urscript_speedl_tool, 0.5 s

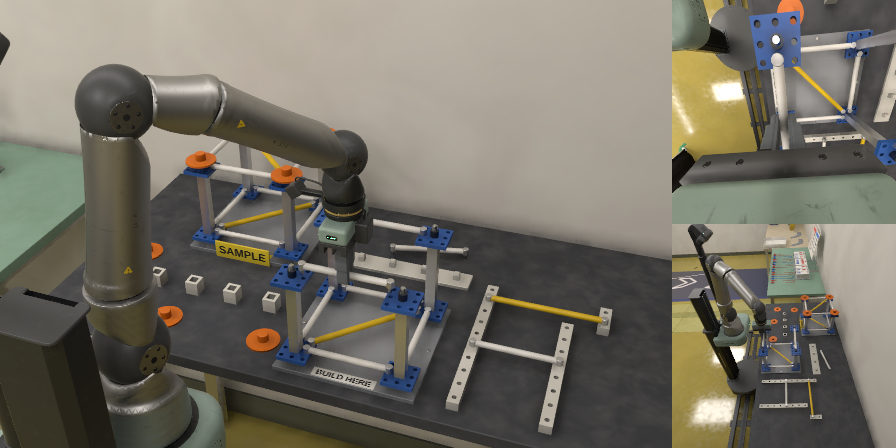R 0 805 1107, 0 100 0, 35 0 94, 11. Base. Camera 1032, -1 54 84, 100 2 0

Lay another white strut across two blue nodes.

speedl(in_tool([-0.002, 0.001, 0.022, 0.02, 0.00, 0.02]), a=5)
rq_move(255)
set_base([0.000, 0.000, 0.000])
